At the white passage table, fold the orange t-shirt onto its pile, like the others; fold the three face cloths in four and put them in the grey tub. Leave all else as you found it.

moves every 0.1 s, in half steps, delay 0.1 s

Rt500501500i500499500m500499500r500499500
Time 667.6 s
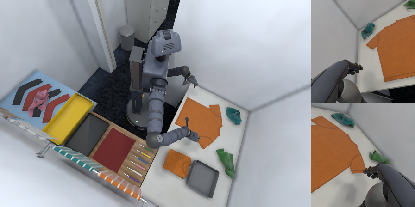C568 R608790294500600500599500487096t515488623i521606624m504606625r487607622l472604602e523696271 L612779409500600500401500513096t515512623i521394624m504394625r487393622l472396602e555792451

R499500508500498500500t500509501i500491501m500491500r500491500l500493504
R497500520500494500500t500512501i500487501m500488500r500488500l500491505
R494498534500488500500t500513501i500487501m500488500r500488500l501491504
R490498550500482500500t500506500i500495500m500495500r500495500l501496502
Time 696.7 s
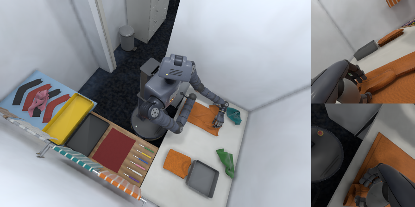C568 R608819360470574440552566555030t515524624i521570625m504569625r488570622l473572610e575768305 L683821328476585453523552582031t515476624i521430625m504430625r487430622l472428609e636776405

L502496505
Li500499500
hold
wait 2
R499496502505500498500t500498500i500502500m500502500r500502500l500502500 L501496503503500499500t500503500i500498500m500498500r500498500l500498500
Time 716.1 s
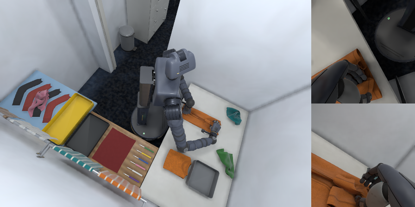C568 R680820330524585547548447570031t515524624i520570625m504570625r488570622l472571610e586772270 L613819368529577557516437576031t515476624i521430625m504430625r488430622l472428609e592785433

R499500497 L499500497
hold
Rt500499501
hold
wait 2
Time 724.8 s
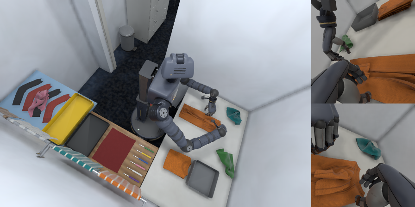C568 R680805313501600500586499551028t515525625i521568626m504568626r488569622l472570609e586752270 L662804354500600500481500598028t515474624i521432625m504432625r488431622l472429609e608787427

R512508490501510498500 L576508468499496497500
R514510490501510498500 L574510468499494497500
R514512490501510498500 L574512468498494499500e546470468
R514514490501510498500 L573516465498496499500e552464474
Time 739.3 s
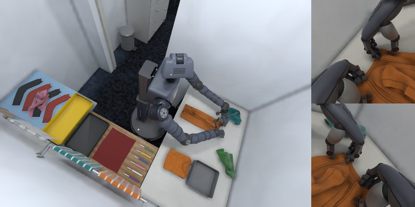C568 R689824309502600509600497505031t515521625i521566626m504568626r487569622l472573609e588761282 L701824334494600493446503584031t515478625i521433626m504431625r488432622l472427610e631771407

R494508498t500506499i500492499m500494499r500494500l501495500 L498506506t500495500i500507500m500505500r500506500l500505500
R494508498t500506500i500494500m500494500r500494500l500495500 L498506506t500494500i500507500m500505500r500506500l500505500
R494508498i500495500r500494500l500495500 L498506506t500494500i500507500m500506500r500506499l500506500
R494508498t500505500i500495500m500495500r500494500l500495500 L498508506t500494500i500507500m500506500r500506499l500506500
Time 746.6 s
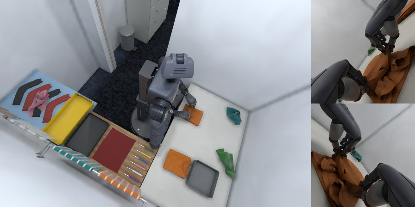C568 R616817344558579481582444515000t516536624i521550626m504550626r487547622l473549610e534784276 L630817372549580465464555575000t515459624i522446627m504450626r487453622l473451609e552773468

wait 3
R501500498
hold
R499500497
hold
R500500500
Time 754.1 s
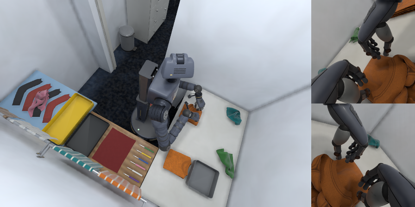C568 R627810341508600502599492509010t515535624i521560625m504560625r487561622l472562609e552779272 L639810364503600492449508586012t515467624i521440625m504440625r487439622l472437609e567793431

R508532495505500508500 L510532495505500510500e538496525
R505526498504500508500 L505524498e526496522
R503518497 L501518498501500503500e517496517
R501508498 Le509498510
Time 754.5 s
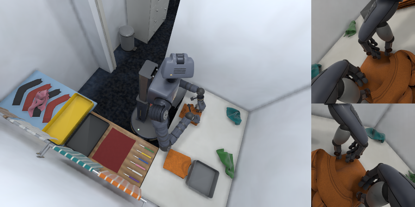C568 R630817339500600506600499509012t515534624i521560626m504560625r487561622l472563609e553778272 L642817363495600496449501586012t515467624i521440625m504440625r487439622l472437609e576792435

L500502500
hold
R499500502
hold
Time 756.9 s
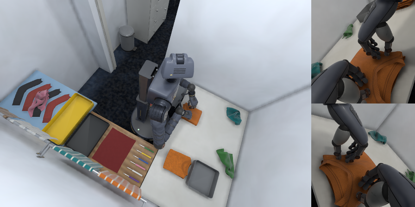C568 R612817348505600504599494509012t515534624i521560626m504560625r487561622l472563609e542783276 L624817372500600494449505586012t515467624i521440625m504440625r487439622l472437609e557786449

hold
hold
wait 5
R500492500498494499500t500491500i500508499m500509500r500508500l500509500 L500494500t500509500i500491500m500491500r500492500l500492500
R502486501497488501500t500483500i500517499m500517500r501514500l500515500 L500490500t500517500i500483500m500484500r500486500l499485500
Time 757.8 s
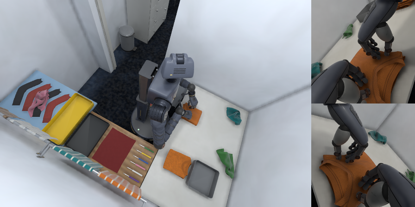C568 R612817348505600504599494509012t515534624i521560626m504560625r487561622l472563609e542783276 L624817372500600494449505586012t515467624i521440625m504440625r487439622l472437609e557786449

R503478499497482501500t500478500i500522500m500522500r501519500l500518500e525482477 L502486501502502501500m500485500l500485500
R505472498497474501500l501513500 L503482503504502500500r500491500
R505468498497468503500t500491500r500510499 L505478504504502500500
R504468500498466506500l500505499 L506476507504502500500
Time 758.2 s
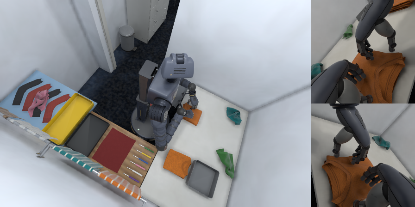C568 R613812348505600503597495523054t515513624i521582625m504582625r488580622l472582610e547780272 L624814372500600495450504586044t515483624i521424625m504423625r487425622l472421609e559786449

R503470503499464504500i500501500 L507478509504502500500
R503476503497464503500 L509480510504502501500
R501484503497464503500l500501500 L509482510504502501500
R501492503497464501500 L507484509504502500500
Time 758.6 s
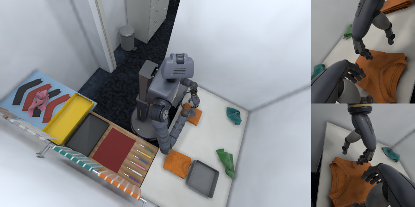C568 R613806348501600501588498548060t515509624i521584625m504584625r488585621l472587609e554773266 L626809374500600498451501587046t515484624i521423625m504423625r487423622l472420609e563787449

R501496503499462502500 L505488508502504501500
R501498503499462502500 L505492508500504500500
R502498505500464500500 L508494512
R503498510502464501500 L508492512500502500500
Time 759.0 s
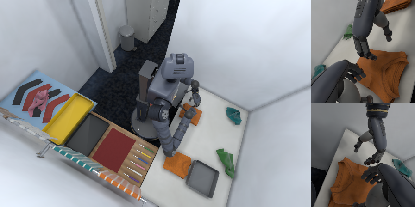C568 R614805349500600499570501571060t515509624i521584625m504584625r488585621l472587609e560767261 L627806376500600500453500588046t515484624i521423625m504423625r487423622l472420609e567787451

R503498510502464501500 L508492514500504500500
R503498510500464500500 L510492514500504500500
R500498511500464500500 L512492515
R502500511500464500500 L512494515500502500500
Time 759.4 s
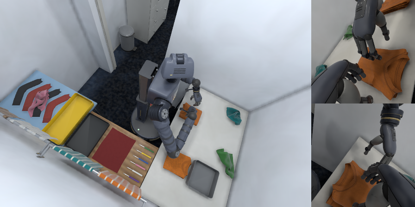C568 R614804351500600500548500588060t515509624i521584625m504584625r488585621l472587609e566762260 L629804379500600500455500589046t515484624i521423625m504423625r487423622l472420609e569786453

R502500511500464500500 L510494514500504500500
R502498511500462500500 L510494514500504500500
R502498511500462500500 L510494514
R500500511500464500500 L510496514500502500500e504496506
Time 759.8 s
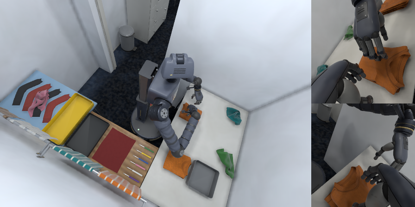C568 R615804354500600500521500598060t515509624i521584625m504584625r488585621l472587609e572758261 L632803382500600500457500590046t515484624i521423625m504423625r487423622l472420609e572785456

R500500511500464500500 L508496514500504500500e505496504
R502498511500464500500 L507496511500504500500
R501500509500464500500 L507496509
R501500509500462500500 L505496508500502500500
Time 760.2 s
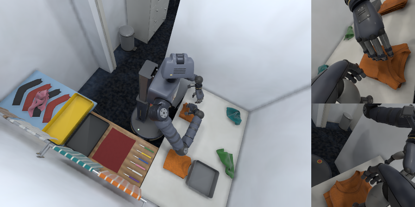C568 R615804356500600500493500600060t515509624i521584625m504584625r488585621l472587609e579756265 L634802385500600500459500591046t515484624i521423625m504423625r487423622l472420609e573784458

R500500511500462500500 L504496508500504500500
R498502510498464499500 L504498506
R499504508496464499500 L502498505500502500500
R498504510495464496500e531486526 L502496505
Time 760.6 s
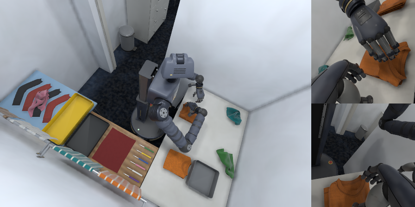C568 R615804358501600499465501594060t515509624i521584625m504584625r488585621l472587609e585754270 L635801387500600500461500592046t515484624i521423625m504423625r487423622l472420609e574783459

R498508510495464496500 L502496505500502500500
R498510510495464496500 L502496505
R497512509497464497500 L500498504500502500500
R497514509495464496500 L501498503
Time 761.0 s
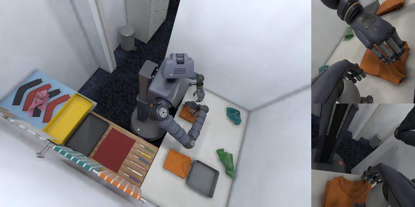C568 R615806360504600496440505580060t515509624i521584625m504584625r488585621l472587609e591752277 L635801388500600500462500593046t515484624i521423625m504423625r487423622l472420609e575783460

R497516508495464496500 L501498503500502500500
R497518508495466496500 L501498503
R495518507497468497500
R496514505497472497500 L502498501
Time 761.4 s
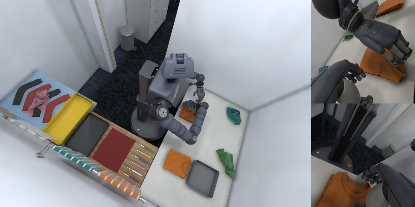C568 R614810362508600495421510560060t515509624i521584625m504584625r488585621l472587609e596752284 L636800389500600500464500593046t515484624i521423625m504423625r487423622l472420609e575782461

R497510503496480499500 L500498500500502500500
R497506503498486499500 L500500500
R500504500
R500502500500498500500
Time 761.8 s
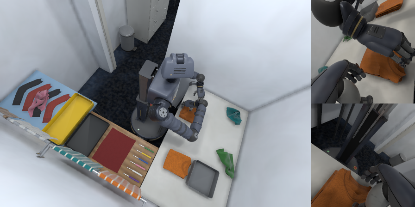C568 R613812363510599494412512546060t515509624i521584625m504584625r488585621l472587609e598752288 L636800389500600500464500593046t515484624i521423625m504423625r487423622l472420609e576782461

hold
hold
R498504499
R498508499
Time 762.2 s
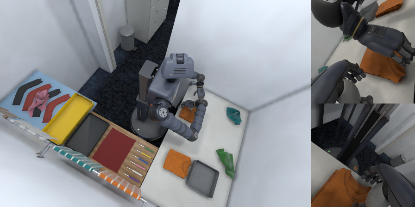C568 R613812363510599495412512545060t515509624i521584625m504584625r488585621l472587609e598752289 L636800389500600500464500593046t515484624i521423625m504423625r487423622l472420609e576782461

R498514499
R498518499
R498520499
R497522501
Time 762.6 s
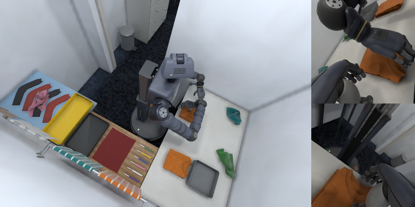C568 R613816363510599494412512545060t515509624i521584625m504584625r488585621l472587609e597753289 L636800389500600500464500593046t515484624i521423625m504423625r487423622l472420609e576782461

R497524501
R498524499
R498522499
R498520499e501502503
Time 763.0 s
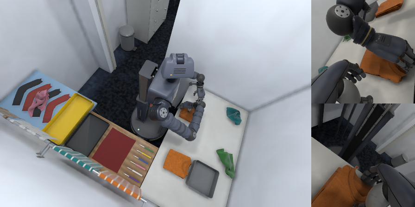C568 R613821363510599495412512545060t515509624i521584625m504584625r488585621l472587609e596755290 L636800389500600500464500593046t515484624i521423625m504423625r487423622l472420609e576782461

R497514501
R500510500
hold
hold
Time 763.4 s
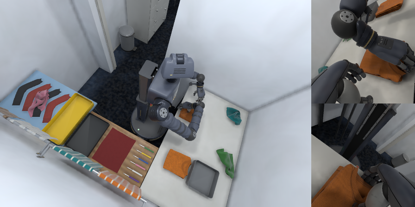C568 R612824363511599495412512545061t515509624i521584625m504584625r488585621l472587609e596756290 L636800389500600500464500593046t515484624i521423625m504423625r487423622l472420609e576782461

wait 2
R500502500500500500500t501501500
Rt500506500i500495500m500495500r500495500l500494500
R503502499499500497500
R505502498i500495500m500495500r500495500l500495500
R505502498499500497500t500505500i500495500m500495500r500495500l500495500
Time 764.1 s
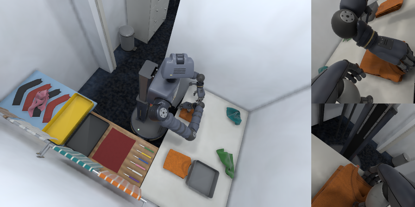C568 R613824363512599494412514545054t515511624i521581625m504580625r488580621l472581609e596756290 L636800389500600500464500593046t515484624i521423625m504423625r487423622l472420609e576782461

R505502498499500497500i500495500m500495500r500495500l500494500
R505502498499500497500t500505500i500495500m500495500r500495500l500495500
R506502496499500497500i500495500m500495500r500496500l500495500
R506502496497500497500t500505500i500495500m500495500r500496500l500495500
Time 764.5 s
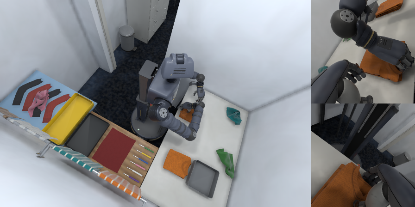C568 R614824362514599493412515545045t515515624i521576625m504574625r488575621l472575609e596755290 L636800389500600500464500593046t515484624i521423625m504423625r487423622l472420609e576782461

R506502496498500495500t500505500i500495500m500495500r500496500l500495500
R505502498498500495500t500505500i500495500m500495500r500496500l500495500
R505502498498500495500t500505500i500495500m500495500r500496500l500495500
R505502498498500495500t501505500i500495500m500495500r500496500l500495500
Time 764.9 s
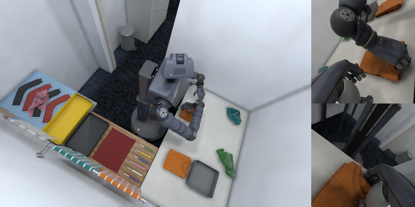C568 R615824362517598491413519545034t514520624i521570625m504568625r488570621l472569609e596755290 L636800389500600500464500593046t515484624i521423625m504423625r487423622l472420609e576782461

R506502496498500493500t501505500i500495500m500495500r500496500l500495500
R506502496496500492500t500505500i500495500m500495500r500496500l500495500
R506502496496500492500t500505500i500494500m500495500r500496500l500495500
R505502498495500492500t500506500i500494500m500495500r500496500l500495500
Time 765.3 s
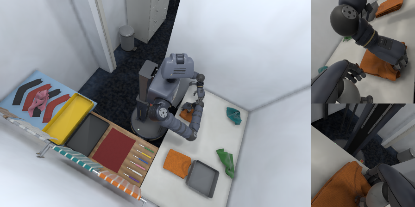C568 R616824361522597489414525544023t515525625i521564626m504562625r488565621l472562609e597754290 L636800389500600500464500593046t515484624i521423625m504423625r487423622l472420609e576782461

R505502498493500489500t500506500i500494500m500495500r500496500l501495500
R505502498494500487500t500506500i500493500m500494500r500496500l501495500
R505502498496500488500t500507500i500493500m500494500r500495500l500495500
Rt500507499i500492499m500494499r500495500l500495500
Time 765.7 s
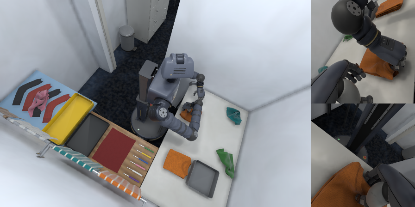C568 R617824360530594485416534543013t515529625i521558626m504556626r488560622l473556609e597753290 L636800389500600500464500593046t515484624i521423625m504423625r487423622l472420609e576782461

Rt500504499i500491498m500493499r500495500l500495500
Ri500492498m500493499r500495500l500495500
Ri499493498m500493499r500495500
Rt502523493i498490496m501495496r500491500
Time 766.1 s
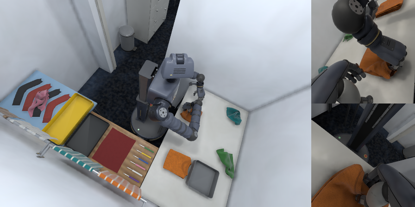C568 R617824360532594485417535542009t514528625i522552626m504551627r488555622l472550610e598753290 L636800389500600500464500593046t515484624i521423625m504423625r487423622l472420609e576782461

R500500500t505540483i497481491m501491493
Rt507551472i497474486m501487491
Rr500497499
Rt507547473
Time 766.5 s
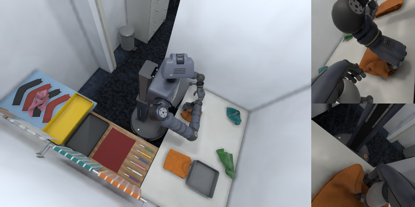C568 R618824360532594484417535543004t515533625i522552626m505551625r487550623l472549609e598753290 L636800389500600500464500593046t515484624i521423625m504423625r487423622l472420609e576782461

Rt507547473
Rm498485492
Ri497472485
Rt507547473
Ri497472485m500484491
hold
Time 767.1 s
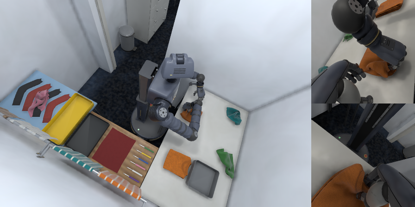C568 R618824360532594484417535543004t515533624i521552626m505552626r487549623l472549609e598753290 L636800389500600500464500593046t515484624i521423625m504423625r487423622l472420609e576782461

hold
Rt508548473i497471485
hold
Rm503484492
Rt508549472
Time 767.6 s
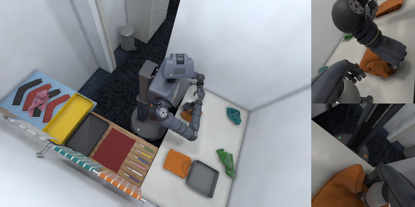C568 R618824360532594484417535543003t514533625i521551626m503551626r487549623l472549609e598753290 L636800389500600500464500593046t515484624i521423625m504423625r487423622l472420609e576782461

Ri496471484m503483491
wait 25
R501500498499500502500
R501496498
R503490499500500504500
R505484498504500506500
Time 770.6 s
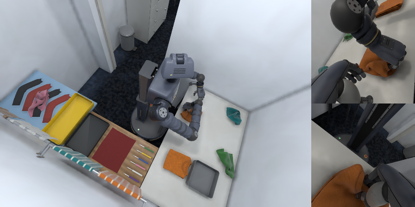C568 R618823360531594484416535542003t515533625i522551626m503551627r487549623l472549609e598752290 L636800389500600500464500593046t515484624i521423625m504423625r487423622l472420609e576782461

R505480498504500506500
R506476496504500508500
R506476496504500508500
R507476498504500506500
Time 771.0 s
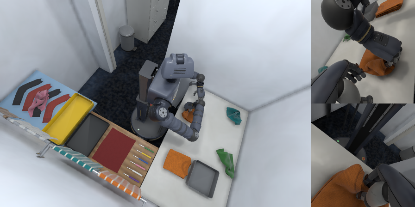C568 R619818359526596487415529543003t515534625i522552626m503552627r487549623l472549609e598751289 L636800389500600500464500593046t515484624i521423625m504423625r487423622l472420609e576782461

R507476498502500505500
R506478496502500507500
R506480496504500508500
R505482498502500505500
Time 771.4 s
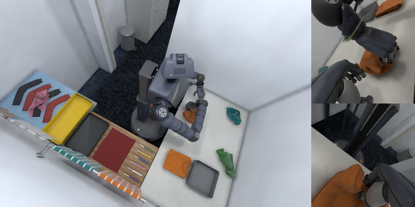C568 R620813359521597489413524544003t515534625i522552626m503552627r487549623l472549609e599749288 L636800389500600500464500593046t515484624i521423625m504423625r487423622l472420609e576782461

R503486499501500503500
R503490499501500503500
hold
hold
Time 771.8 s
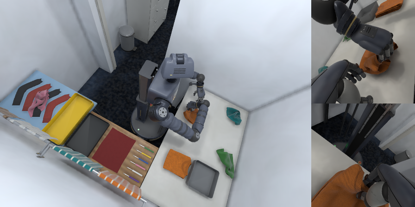C568 R621811359519598491413521544003t515534625i522552626m503552627r487549623l472549609e599748287 L636800389500600500464500593046t515484624i521423625m504423625r487423622l472420609e576782461

hold
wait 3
R503492499
R505486498
R510478495499500497500
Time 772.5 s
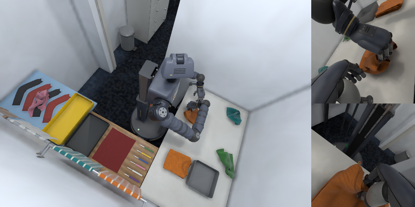C568 R621810358519598490413521544003t515534625i522552626m503552627r487549623l472549609e599748287 L636800389500600500464500593046t515484624i521423625m504423625r487423622l472420609e576782461

R514470492
R517464489
R521462489499502497500e509470493
R524460487
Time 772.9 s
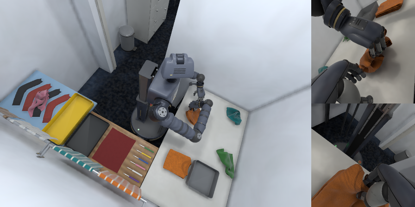C568 R625803357520597490413522544003t515534625i522552626m503552627r487549623l472549609e601744286 L636800389500600500464500593046t515484624i521423625m504423625r487423622l472420609e576782461

R524460487499502497500
R526464486499502497500
R529466485497504497500
R529466485
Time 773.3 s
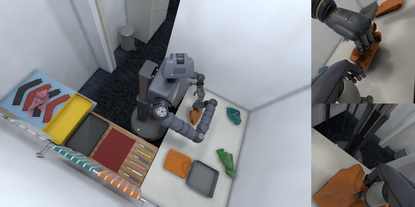C568 R630795354522597488414525545003t515534625i522552626m503552627r487549623l472549609e603738285 L636800389500600500464500593046t515484624i521423625m504423625r487423622l472420609e576782461

R530466483499504497500
R528466483499506497500
R525464484499508497500
R520464486499514497500
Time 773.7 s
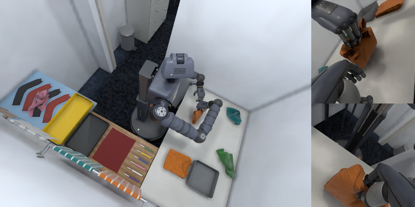C568 R637787350523596486417527549003t514534625i522552626m503552627r487549623l472549609e604734284 L636800389500600500464500593046t515484624i521423625m504423625r487423622l472420609e576782461

R513466488498520499500
R506468483500526500500
R501472479500530500500
R499472474500530500500
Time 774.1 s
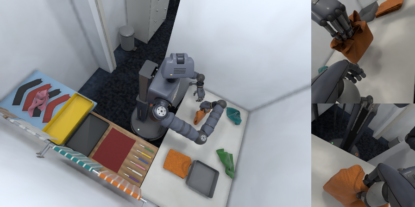C568 R639780346521596482426527562003t514534625i522552626m503552627r487549623l472549609e603730281 L636800389500600500464500593046t515484624i521423625m504423625r487423622l472420609e576782461

R496472471500530500500e487480465
R493474472500528500500e483486464
R492480476500524500500e485492471
R494486483500518500500
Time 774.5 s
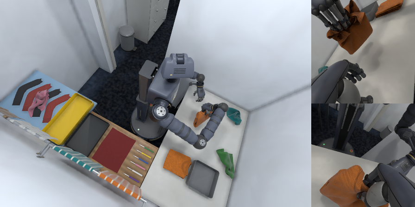C568 R638774340517596478442527576003t514534625i522552626m503552627r487549623l472549609e600728274 L636800389500600500464500593046t515484624i521423625m504423625r487423622l472420609e576782461

R496488488500512500500
R496494494500506500500
hold
R500500500
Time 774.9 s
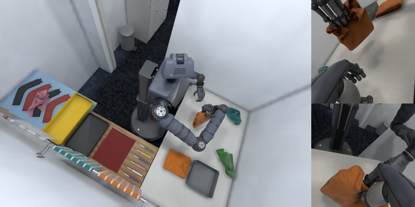C568 R637772338515596477448527581002t513534625i522552626m503552627r487549623l472549609e598727270 L636800389500600500464500593046t515484624i521423625m504423625r487423622l472420609e576782461

hold
hold
hold
hold
